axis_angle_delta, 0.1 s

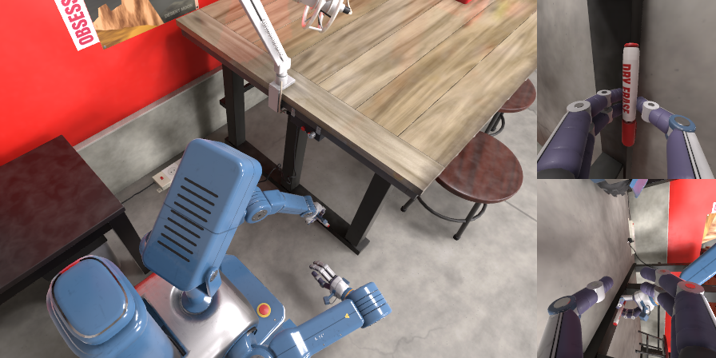R 493 -105 173, 0 97 -25, 7 24 97, 37, tips 0 -27 144, 12 27 146, -12 27 146. L 739 77 75, 48 -2 -88, -88 3 -48, 11, tips 0 18 145, 12 -10 146, -12 -9 147. Camera -26 -311 1491, 43 40 -81, 71 -70 3

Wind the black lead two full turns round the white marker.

right position: 0.5 0.4 -0.1; rotation: 0.18 0.92 -0.34 7.7; gripper: 2.7; thumb: 0.0 0.4 -0.1; index: 0.0 -0.3 0.0; middle: 0.0 -0.3 0.0
left position: -0.7 0.1 0.8; rotation: 0.43 0.19 -0.88 7.5; gripper: 0.0; thumb: 0.0 -1.5 -0.6; index: 0.0 1.2 -0.5; middle: 0.0 1.3 -0.6
